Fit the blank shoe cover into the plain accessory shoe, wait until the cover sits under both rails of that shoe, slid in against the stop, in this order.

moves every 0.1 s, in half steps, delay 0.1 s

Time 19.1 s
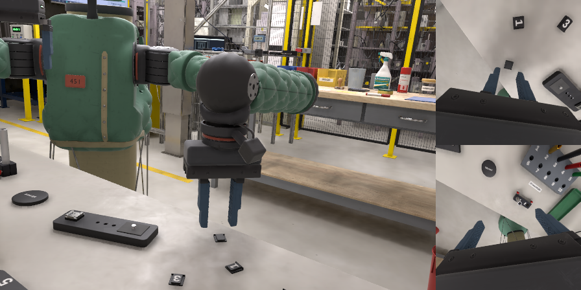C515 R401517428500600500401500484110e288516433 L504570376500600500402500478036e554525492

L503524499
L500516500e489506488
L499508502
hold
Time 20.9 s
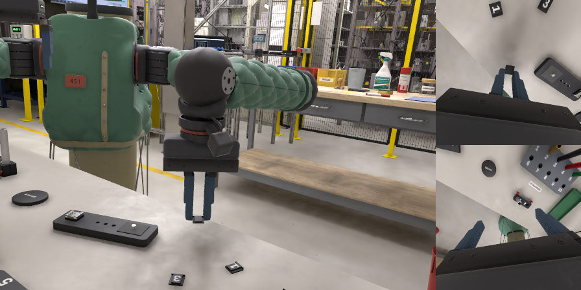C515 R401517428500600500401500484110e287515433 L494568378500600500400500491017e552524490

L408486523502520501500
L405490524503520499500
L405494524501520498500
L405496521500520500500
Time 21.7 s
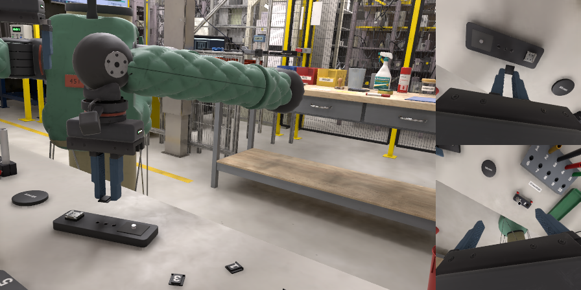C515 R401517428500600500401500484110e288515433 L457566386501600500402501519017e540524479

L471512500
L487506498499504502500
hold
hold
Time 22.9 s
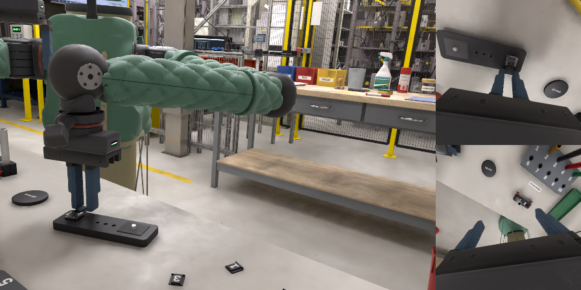C515 R401517428500600500401500484110e288515433 L449570384500600500404500526017e536526475

L498498499
L498498496
L496498495
L498496496
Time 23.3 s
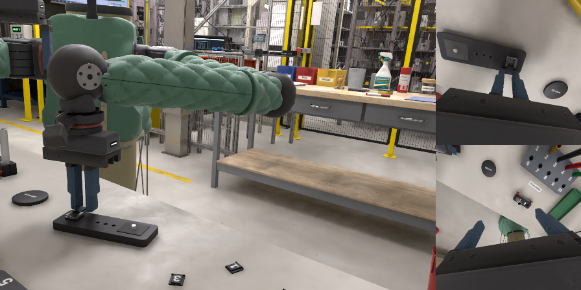C515 R401517428500600500401500484110e288515433 L449570384500600500403500526017e536526475

hold
hold
L499498502
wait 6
L498498499500500500515
L498498499500500500508
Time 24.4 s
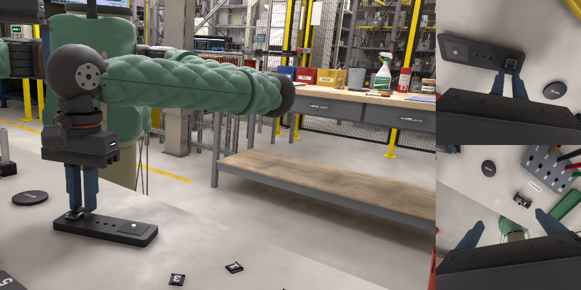C515 R401517428500600500401500484110e288515433 L449570383500600500403500526017e535526475

L499498502
hold
hold
hold
L502496508
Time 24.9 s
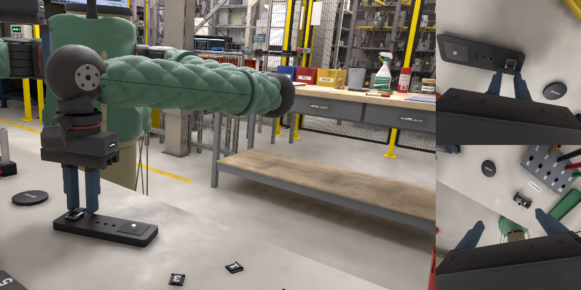C515 R401517428500600500401500484110e288515433 L449570383500600501403500526025e535526474

L504496519
L505496522500498500500
L502496516
hold
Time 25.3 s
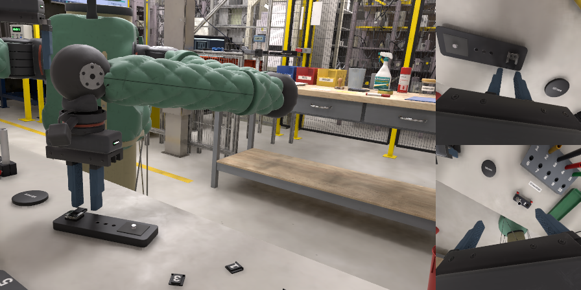C515 R401517428500600500401500484110e288515433 L450570386500600500403500525025e537526476

hold
L499496502500500500475
hold
hold
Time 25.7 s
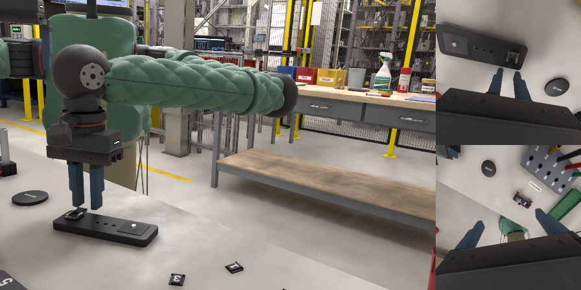C515 R401517428500600500401500484110e288515433 L450570386500600501403500525013e537526476

hold
hold
L498498496
L495498489
L494498487
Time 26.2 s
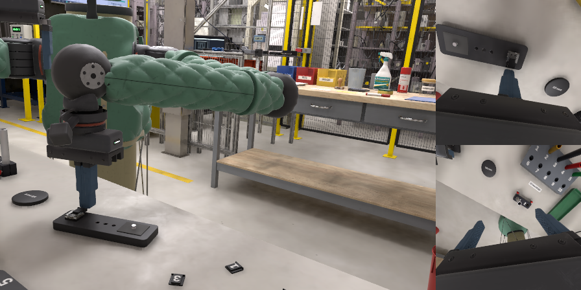C515 R401517428500600500401500484110e288515433 L450570386500600501403500525000e537526476

L494496487
L497496491
L497496493
L499496494
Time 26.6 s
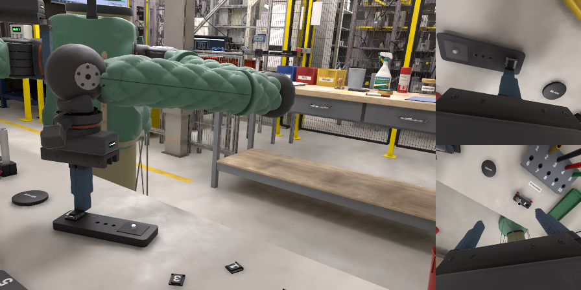C515 R401517428500600500401500484110e288515433 L449570383500600501403500525000e535526474

L498496496
hold
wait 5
L499494504
L501486510497500501540
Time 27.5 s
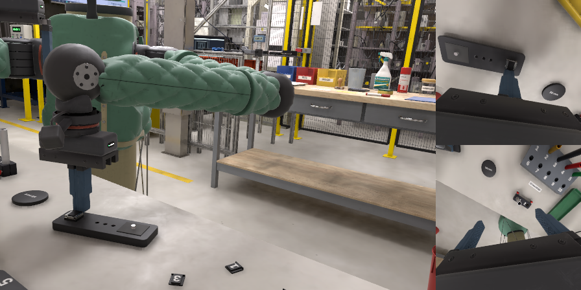C515 R401517428500600500401500484110e288515433 L449570382500600501403500525000e534526474

L501468513497500501540
L503448514500500500540
L502432508500500500540
L499430504500500500522
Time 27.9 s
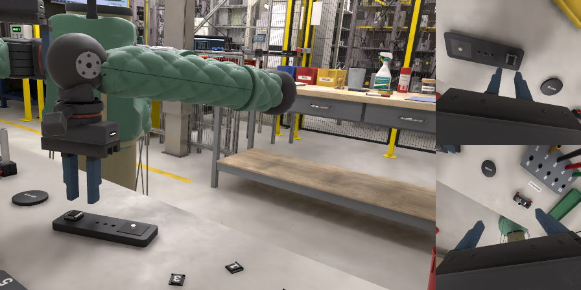C515 R401517428500600500401500484110e288515433 L449564384500600500403500525038e536524475

L499452502
L499480502
hold
hold
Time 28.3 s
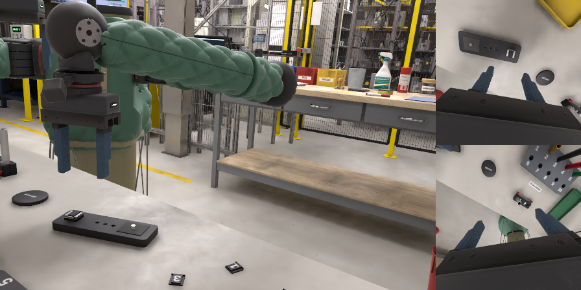C515 R400517428500600500401500484110e288515433 L449555384500600500403500525060e535520474

hold
hold
hold
hold
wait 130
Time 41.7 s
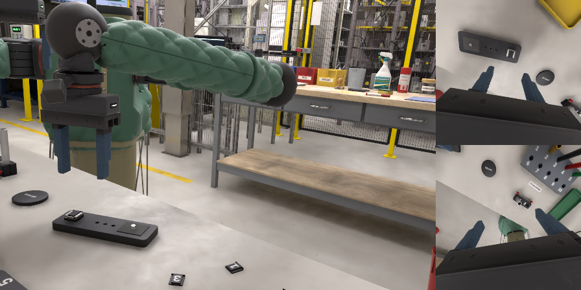C515 R401517428500600500401500484110e288515433 L449555384500600500403500525060e535520474

hold
hold
hold
hold
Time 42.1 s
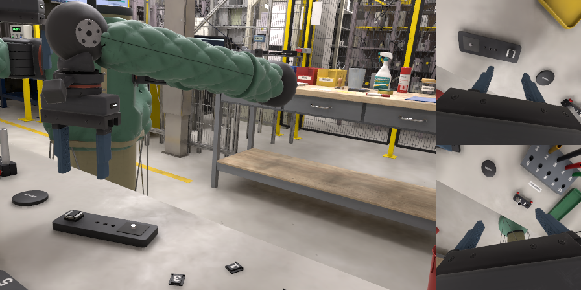C515 R401517428500600500401500484110e288515433 L449555384500600500403500525060e535520474

hold
hold
hold
hold
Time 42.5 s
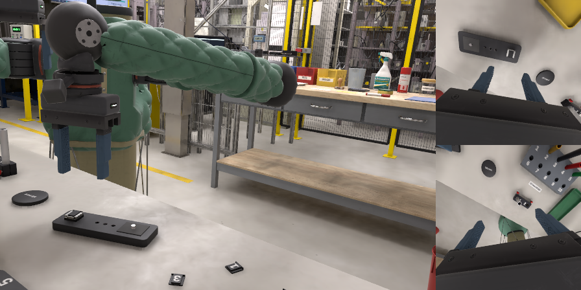C515 R401517428500600500401500484110e288515433 L449555384500600500403500525060e535520474

hold
hold
hold
hold
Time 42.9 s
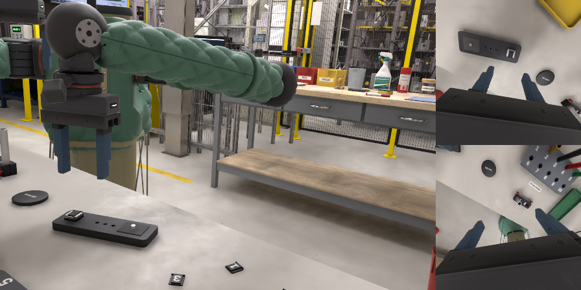C515 R401517428500600500401500484110e288515433 L449555384500600500403500525060e535520474

hold
hold
hold
hold
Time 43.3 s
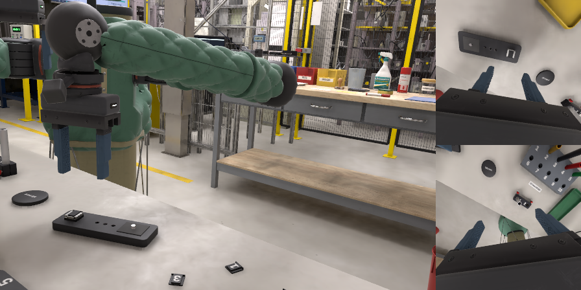C515 R401517428500600500401500484110e288515433 L449555384500600500403500525060e535520474

hold
hold
hold
hold
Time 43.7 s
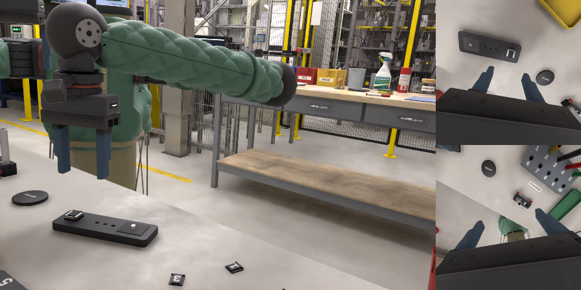C515 R401517428500600500401500484110e288515433 L449555384500600500403500525060e535520474

done
